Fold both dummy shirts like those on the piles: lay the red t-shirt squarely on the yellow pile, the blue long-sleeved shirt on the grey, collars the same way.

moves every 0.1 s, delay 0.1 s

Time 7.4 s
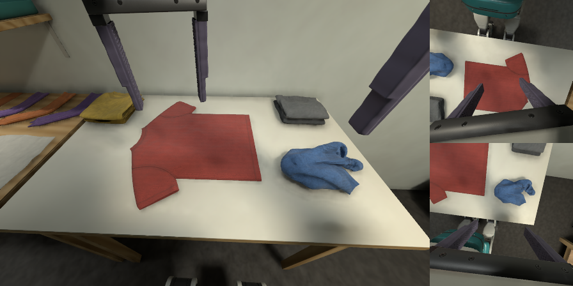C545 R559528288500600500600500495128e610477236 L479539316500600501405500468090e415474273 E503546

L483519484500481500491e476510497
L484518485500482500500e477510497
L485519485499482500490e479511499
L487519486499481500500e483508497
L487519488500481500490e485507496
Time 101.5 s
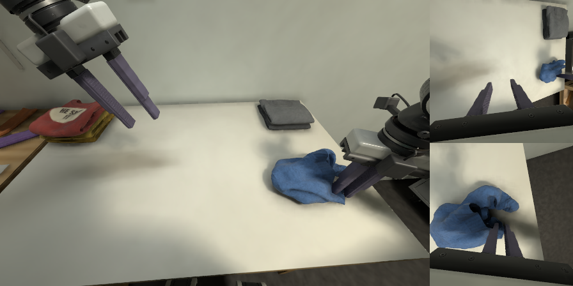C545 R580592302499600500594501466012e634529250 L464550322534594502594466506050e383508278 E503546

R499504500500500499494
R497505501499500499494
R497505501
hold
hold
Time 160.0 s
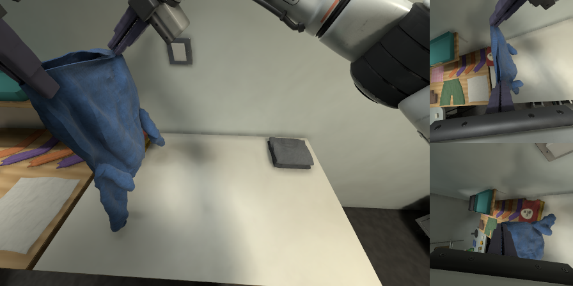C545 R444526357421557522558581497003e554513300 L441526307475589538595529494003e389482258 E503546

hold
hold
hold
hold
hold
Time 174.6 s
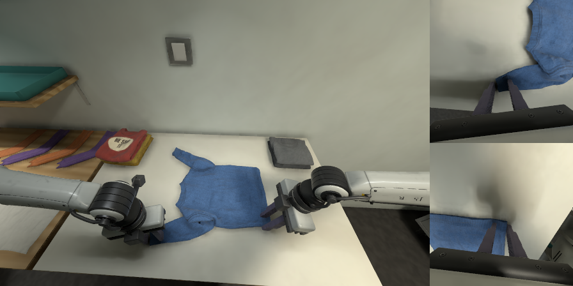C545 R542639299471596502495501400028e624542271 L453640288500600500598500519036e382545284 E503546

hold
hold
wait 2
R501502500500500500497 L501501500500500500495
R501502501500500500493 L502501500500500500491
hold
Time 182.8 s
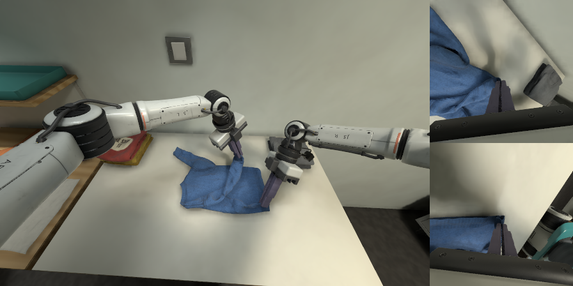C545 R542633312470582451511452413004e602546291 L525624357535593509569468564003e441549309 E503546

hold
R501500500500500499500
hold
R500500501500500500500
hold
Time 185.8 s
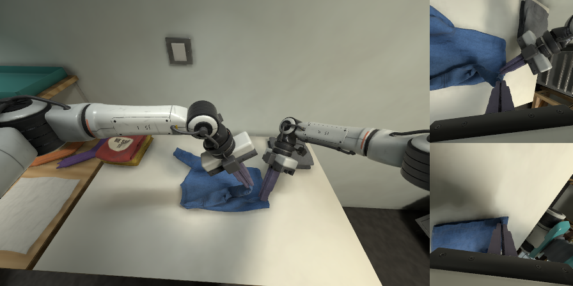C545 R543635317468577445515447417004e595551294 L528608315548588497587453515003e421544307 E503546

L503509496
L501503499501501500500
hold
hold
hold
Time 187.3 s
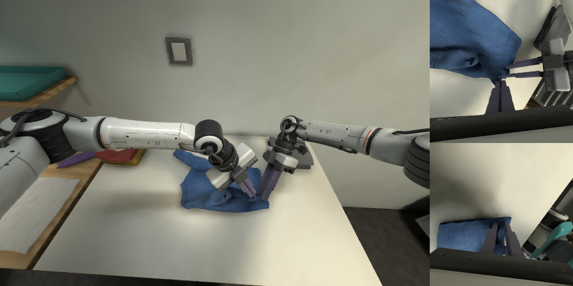C545 R543635320467580449514451414022e596550294 L530617314548588497574462555003e424549307 E503546

R501500515504502500500 L504507501493487501500
R502499515504502500500 L505508500494487501500
R503496516506502499500 L506508500494487502500
R503494518509503499500 L506508501493487502500
R503490520510504500500 L507509501493487502500
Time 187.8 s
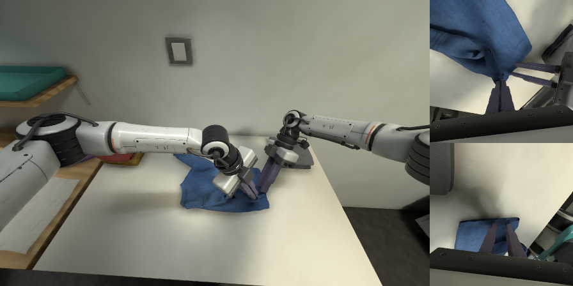C545 R545633329466585459510460409025e597547294 L533621314546589497558472576003e428552308 E503546

R504487520509504500500 L508509501494487502500
R505486521509503499500 L508509501494487502500
R504487521509503499500 L508508501494487502500
R503489519509503500503 L508508500495489503500
R503492517509504500500 L508508501496491503500
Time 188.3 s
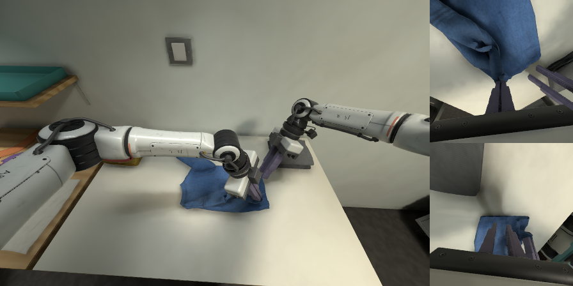C545 R547627340465591477504477403025e602542292 L538626315543590498539484590003e435554308 E503546

R502496515509504499500 L508508501497493503500
R500498514509503498504 L508508501497493503500
R498499512508503498500 L508507500497492504500
R498499511508503499500 L508507500497492504500
R498500510508503499500 L508507501498493503500
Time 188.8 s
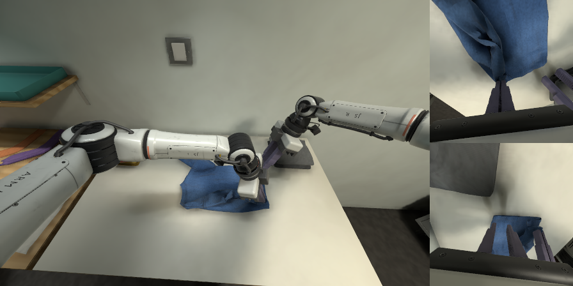C545 R547625347466594494497493400029e605539289 L542630315537593498527492596003e444556307 E503546

R497500509508503498500 L508507501498493503500
R497499506
hold
R500500500
hold
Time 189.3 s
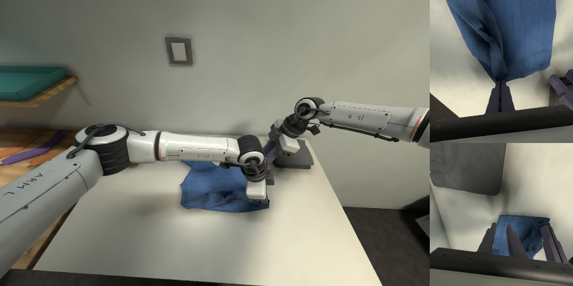C545 R546625350468595502494500400029e606538289 L544632315534594499521494598003e447556307 E503546

hold
L500500500499499500500
L500500500499499500510
L500500500500500500509
hold
hold
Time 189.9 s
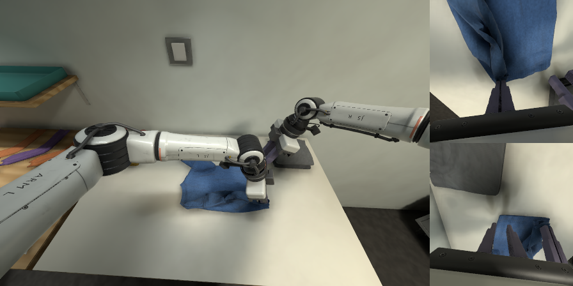C545 R546625350468595502494500400029e606538289 L544632315534594498521494598012e447556307 E503546

L500500500500500500497
hold
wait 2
L500500500500500500513
hold
hold
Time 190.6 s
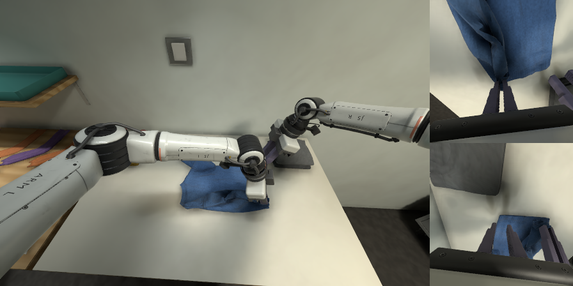C545 R546625350468595502494500400029e606538289 L544632315534594498521494598013e447556307 E503546

hold
hold
hold
L500500500500500500511
hold
hold
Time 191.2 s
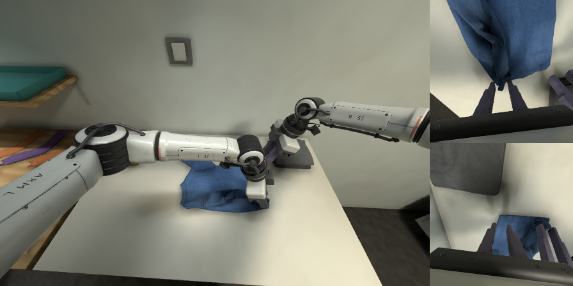C545 R546625350468595502494500400029e606538289 L544632315534594498521494598034e447556307 E503546

hold
L500497501500502500500
L499493501502505500500
L497488501503507500500
L495483502503508500500
L493482503503509500503
L492484503503509500500
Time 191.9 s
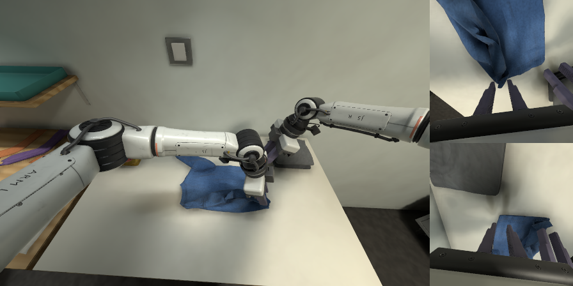C545 R546625350468595502494500400029e606538289 L542626316534594498531490594034e445552308 E503546

R500501500 L490486505503510500500
R500502500 L487490507504512502500
R499503500 L482492510505514504500
R499505500500500499500 L478493514505515504500
R499508500 L473494519504515504500
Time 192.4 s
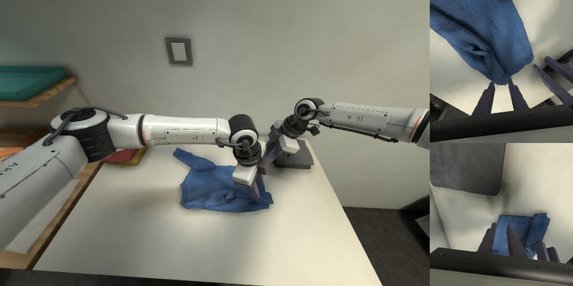C545 R545626350468595502494500400029e606539289 L535620320530595498552485584037e440547309 E503546

R498510500e496500503 L468495523505515504500
R497511499500500499500e496500502 L465495525505515504500
R497511499 L464494527505515504500
R498514499 L462495528505515504500
R498515500 L462497528505516504500
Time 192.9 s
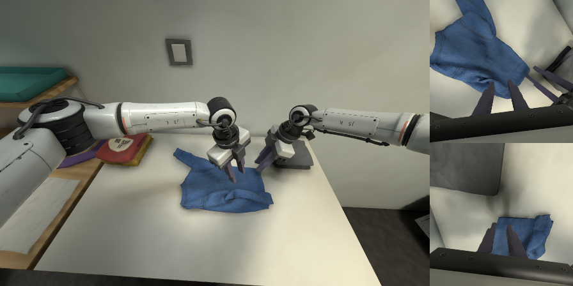C545 R544633350469595501494500400029e604542291 L517618334523597500575482564037e429544309 E503546

R497515500500500499500 L462497528505516504500
R496515500 L463497528505515503500
R497512499 L465498526505515504500
L467499524505515504500
R500501500 L470500521504515504500
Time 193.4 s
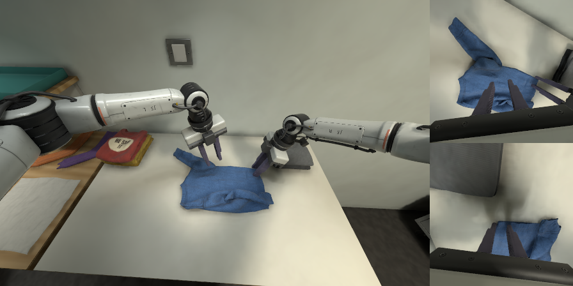C545 R543640350470595501494500400029e601545292 L497616348517599503591483537037e421542308 E503546

L472501519502515503500
L474503518501514503500
L475504518501514503500
L475506518501514503500
L475508517501514504500
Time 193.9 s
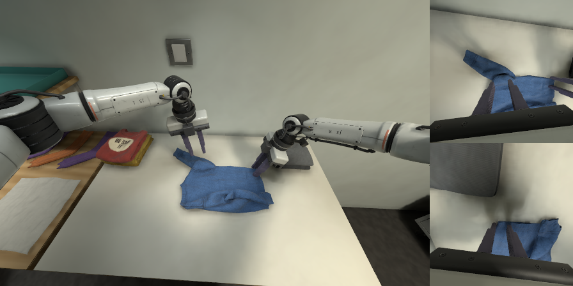C545 R543640350470595501494500400029e601545292 L482617359512599502599488511037e418542307 E503546

L476509516500514504500
L477510516500514503500
L477512516501514503500
L477513515501515503500
L478513515501515503500
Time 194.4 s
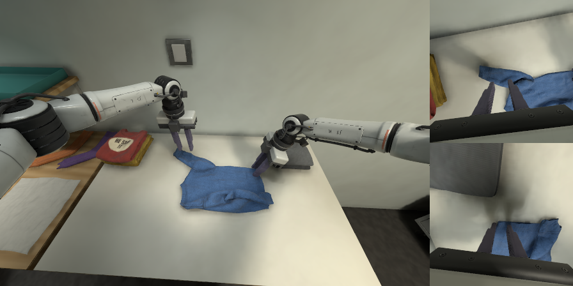C545 R543640350470595501494500400029e601545292 L468623368506600500598494484037e421544308 E503546

L479515514501514503500
L480516514501514503500
L480516514501514504500
L485513510501511503500
L493507505
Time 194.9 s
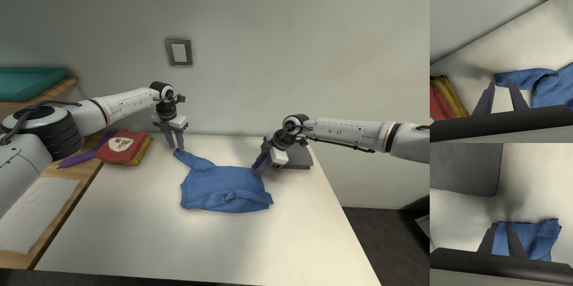C545 R543640350470595501494500400029e601545292 L457631375500600500591499458037e427548308 E503546

hold
L501500500500500500500
hold
hold
hold
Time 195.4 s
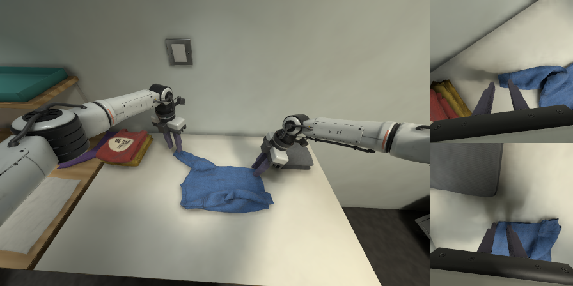C545 R543640350470595501494500400029e601545292 L456632375500600500590500456037e427549308 E503546

L500502500
L501505500
L502510499
L503513499
L502515499
L502514499
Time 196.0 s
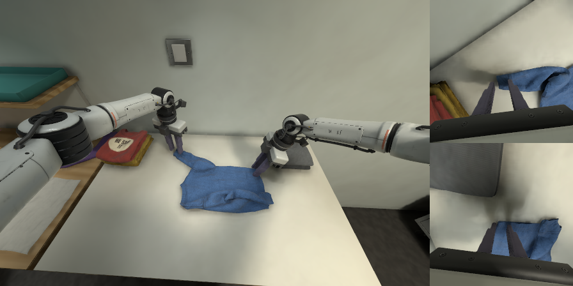C545 R543640350470595501494500400029e601545292 L457637375500600500590500456037e429551308 E503546

L502511499
L502507499
L501503500
L501502500
hold
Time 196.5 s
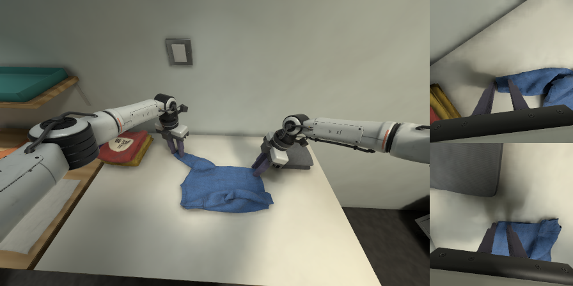C545 R543640350470595501494500400029e601545292 L458640375500600500590500456037e430553308 E503546

hold
R500502499500500500497 L501502500500500500495
R500501499500500500492 L502502499500500500490
R500501498
R500502498500500500490 L501502499500500500489
L501502499
R501501498 L501502499500500501494
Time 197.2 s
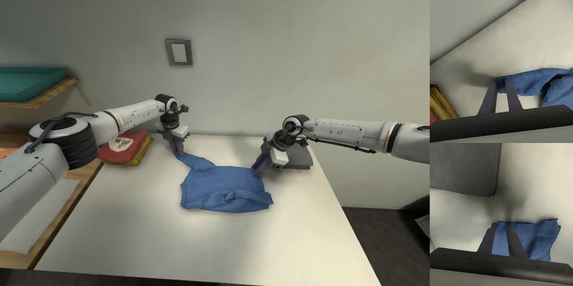C545 R543640349470595502494500400029e602545291 L459640374501600500590499456022e430553308 E503546

L501502499
R500502499500500499492 L501502499500500500496
R500502499 L502502499
R500501498500499500495 L502502499500500500494
R500501496500500500495 L504502498500500501494
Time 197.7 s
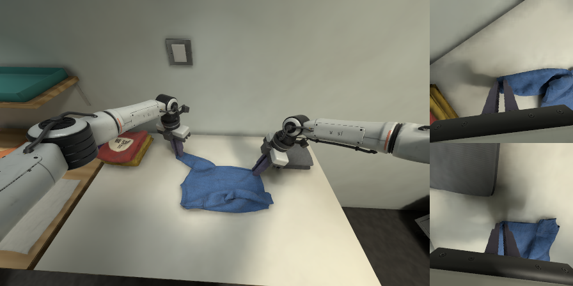C545 R543640348471596501494500400003e602544291 L460640374501600500590500456004e430553308 E503546

R500502496 L504502498
R500501497500500500500 L503502498499500500500
hold
hold
hold
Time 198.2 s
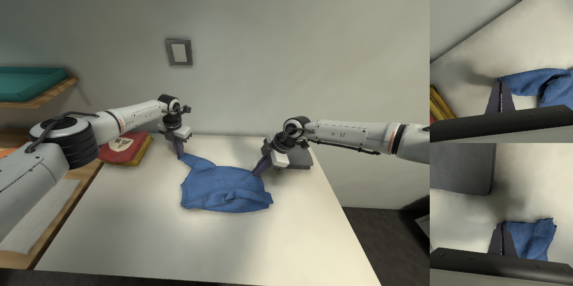C545 R543640347471596502494500400003e603544291 L461640373500600500590500456004e431553308 E503546

hold
L502492503503505500500
L505482508506509500500
L507477510507510500500
L509477509506510501500
L511477510506511501500
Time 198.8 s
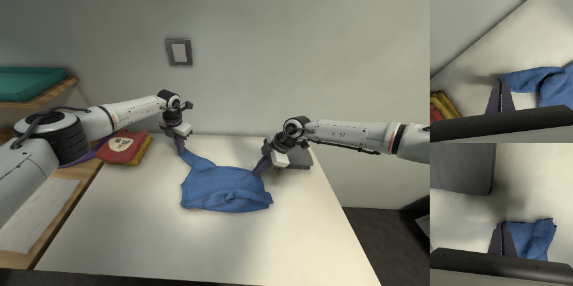C545 R543640347471596502494500400003e603544291 L463633376500600508584504445004e426548308 E503546

L513478510506511500500
L516478510507511499500
L520477510508512499500
L525477510508512499500
L529478510508512499500
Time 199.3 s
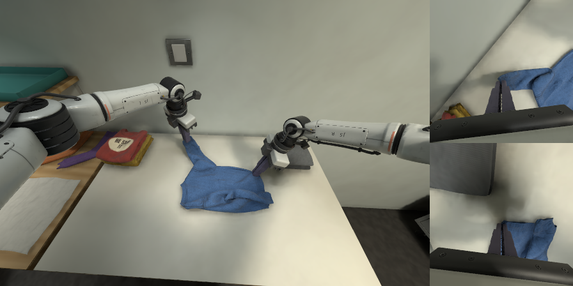C545 R543640347471596502494500400003e603544291 L472620382503598521570513430004e425542309 E503546

L531480507507513499500
L530483505507512499500
L529487502507512499500
L528490501505512500500
L528491500504512500500
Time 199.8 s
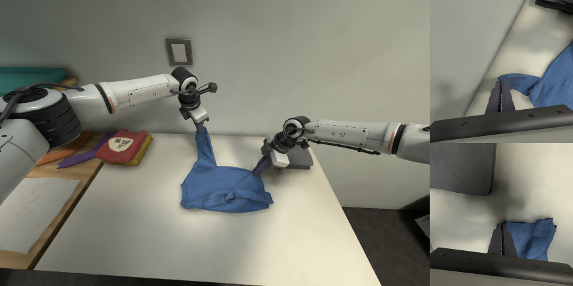C545 R543640347471596502494500400003e603544291 L489611384511594532552522418004e430539310 E503546

L528492500504512500500
L526493499505512500500
L524492499504511500500
L521491497502511500500
L519490495500511500500
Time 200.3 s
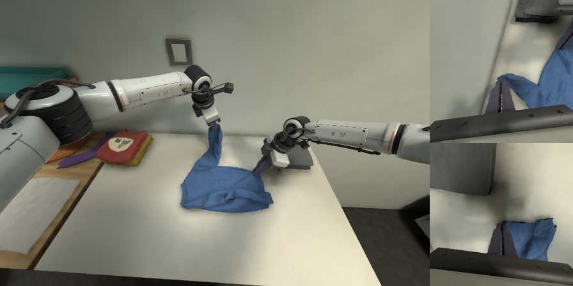C545 R543640347471596502494500400003e603544291 L503606384518592536533529410004e435538310 E503546

L517489490499511500500
L515489487498511500500
L513488484498511501500
L511488484499510501500
L506493490499506500500
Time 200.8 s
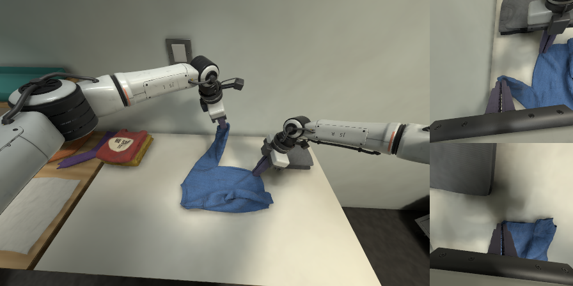C545 R543640347471596502494500400003e603544291 L511600377524592529513527405004e436535310 E503546

hold
L499501500
L500500500500500500500
hold
hold
hold
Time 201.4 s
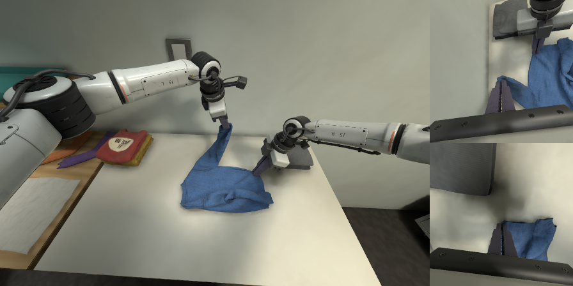C545 R543640347471596502494500400003e603544291 L512599375525593528510526404004e436535310 E503546

R500499500501500501500 L499491492499501500500
R500496499 L497482484497503501500
R501494499501500501500 L496479478496503501500
R500493500502501501500 L497481475496503501500
R500494500502501502500 L495483473496503501500
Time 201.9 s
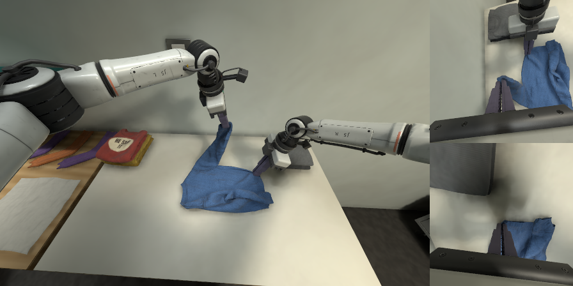C545 R543637346469595504494502400003e605543289 L511591367525594523505522403004e431531310 E503546

R500495499 L495483471496503501500
R501495498503501501500 L494484468495503501500e484487495
R501495498505502500500 L494484464494502500500
R500495497505502500500e509491493 L494487460494501500500
R500495496505502501500e509491493 L494490459495501500500
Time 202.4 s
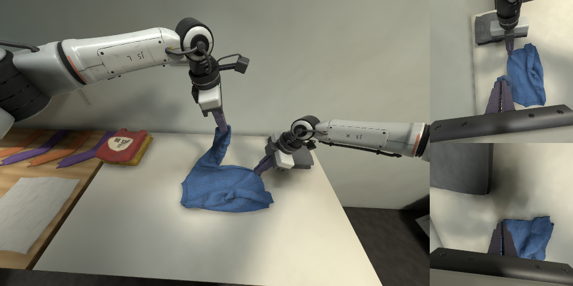C545 R543635345468594511491508401003e610540286 L507582348525596514501514401004e422524307 E503546

R500496495505502501500 L494497460496502501500
R500497495505502500500 L495503460496503501500
R500497495505501500500 L496506461496503500500
R500498495505501501500 L495509461497503500500
R500499495506502500500 L496511463497503501500
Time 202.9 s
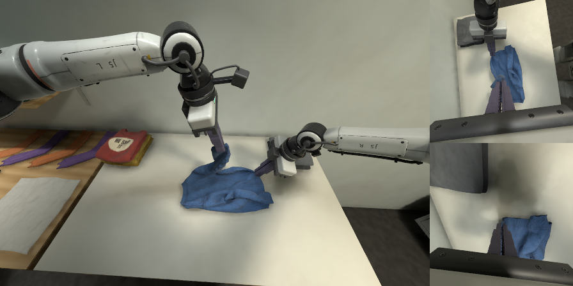C545 R543633343468592521488518402003e614538282 L505583326525596507497508400004e414524305 E503546

R500500495506503500500 L498512465497503501500
R500501494506503500500 L498514466497503500500
R500502494507502499500 L498517468497503500500
R500501494507502499500 L498520470498503500500
R500501494506503500500e506501494 L499522471498503500500
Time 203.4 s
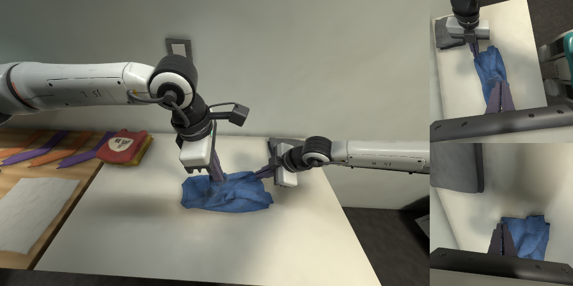C545 R543633339470589534484531406003e618538278 L503592308525597502491504400004e411528304 E503546

R500502494506503500500 L499523474498503500500e499509500
R500501494507502500500 L499523477498503501500e500507501
R500501494507502500500 L500521480498503500500e500509501
R500503494507502499500 L500521482497503500500e501514502
R500503496507502499500 L500520485498503500500
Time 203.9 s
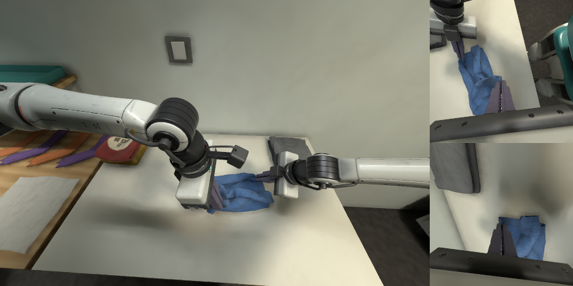C545 R543634336472584546480542412003e621541275 L503603296525597497486500401004e411534305 E503546

R500504496506503500500 L501521486499503500500
R501505495506503500500 L502521488498502500500
R501503495507502500500 L502518491498502500500
L501511496
hold
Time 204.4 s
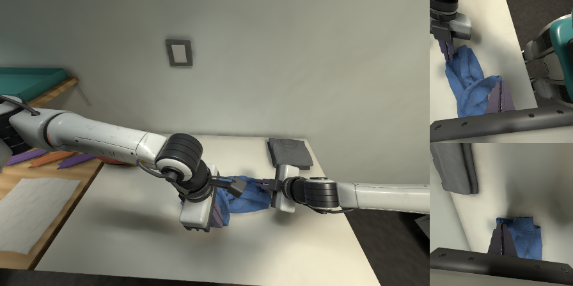C545 R543636334474579556477551417003e623549271 L504614290524597493482498402004e413541305 E503546

L500500500
L500500500
hold
R499500500
L501495505501503499500
L504486513503507498500
L506480518504509498500
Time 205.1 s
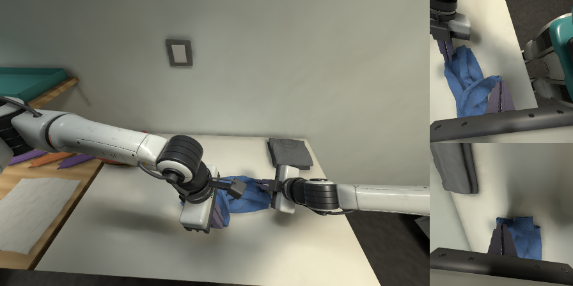C545 R543636334474579556477551417003e623549271 L504613292525597494479499402004e413539305 E503546

L507479519505510498500
L507481520505511497500
L507484520505511497500
L508487521505510497500
L509489521505510497500
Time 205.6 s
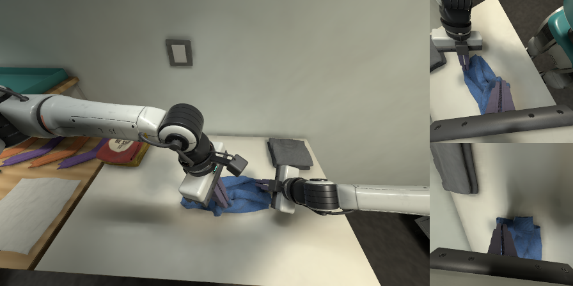C545 R543636334474579556477551417003e623549271 L508603303529596497460509409004e413535306 E503546

L509492521505511497500
L509494522505513497500
L510496523505513496500
L511497524505513496500
L511497523506514496500
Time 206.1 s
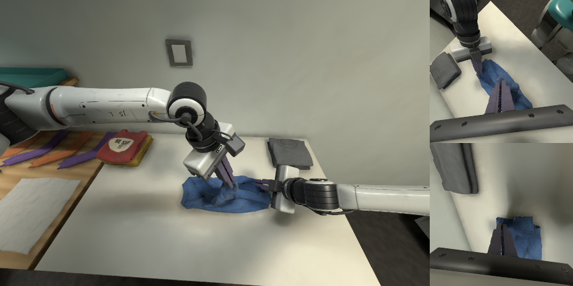C545 R543636334474579556477551417003e622549271 L513599315535594498442520421004e416536306 E503546

L512497523506514496500
L512497522505513497500
L512498521505513497500
L513501519506514496500
L514504518507514496500
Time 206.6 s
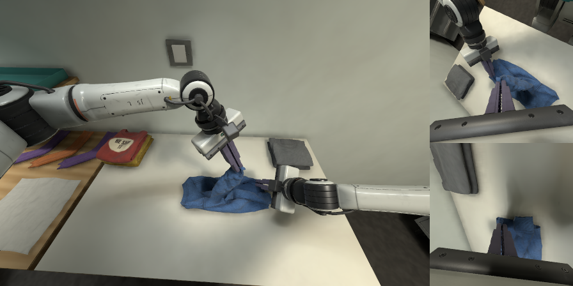C545 R543636334474579556477551417003e622549271 L520598327540592497425531442004e421539308 E503546

L515508517507514497500
L515512516507514497500
L514514513507513497500
L512516509507513497500
L510516505507512498500
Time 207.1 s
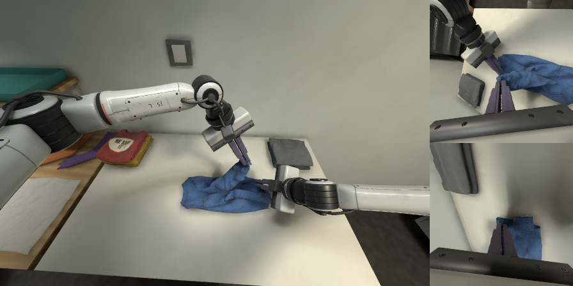C545 R543636334474579556477551417003e622549271 L528604335545589497415542467004e428544309 E503546

L508516502505510498500
L506516501504508498500
L505517499504507499500
L504518499505507499500
L503519498505508499500
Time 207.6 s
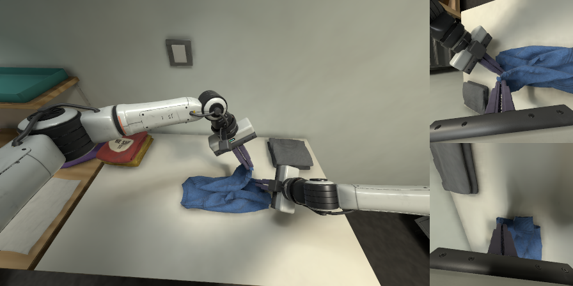C545 R543636334474579556477551417003e623549271 L531613336547588497412546487004e430550308 E503546

L501515499503506499500
hold
L500501500
hold
hold
R500500500500500500505
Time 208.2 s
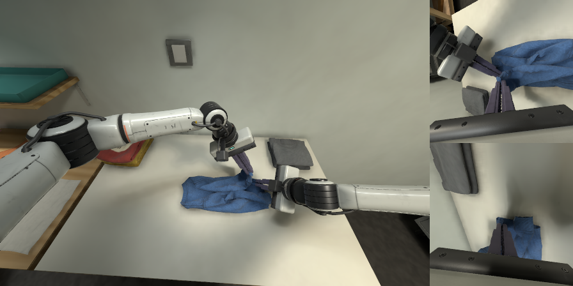C545 R543636334474579556477551417003e622549271 L532618335548588497412548494004e431552308 E503546

L500500500
R501500500500500500511 L500501500
L500502500
R500500499500500500519 L501503500
R500499499 L501503499
R502497498499499499500 L501503499
R505494497498497498500 L501504499
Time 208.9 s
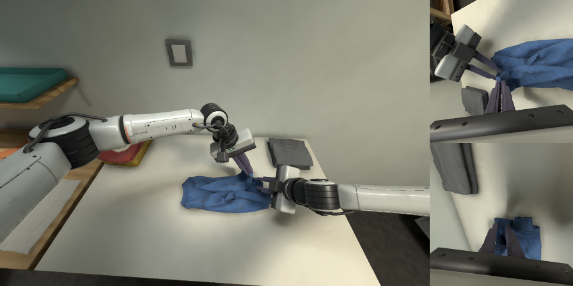C545 R544636333474579556478551417022e623548270 L532619335548588497412548494004e431553308 E503546

R508489494496495498500 L502505500501501501500
R512484490496494498500 L504506499501502502500
R514482488496495498504 L507508498501502503500
R513482487495495498500 L509510497501502504500
R511484487495492497506 L509511498501502504500
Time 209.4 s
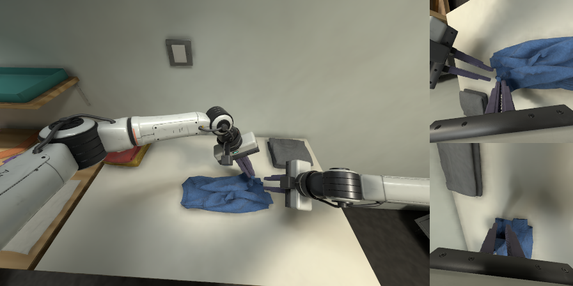C545 R550627328472584547488545412026e628538264 L535623334544590497410544497004e436554308 E503546

R510487486496489496500 L509511498502502503500
R509489485496487496500e507491485 L509510498502502504500
R508489484496485495500 L508509498501501505500
R508489483497485495504 L507509498501501505500
R507490482497486495500 L506509499501502505500
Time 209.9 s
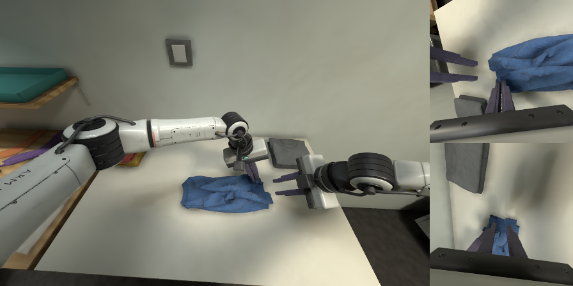C545 R555620320469589534513539409032e632532256 L540628333537593498407537501004e446554308 E503546

R506491480496486495500 L506509499501502506500
R506491479496485495500 L507508498501501506500
R506492478496485495504 L506508498501501505500
R505492477496485494500 L505508498501502505500
R503494482497489496500 L504506499501501504500
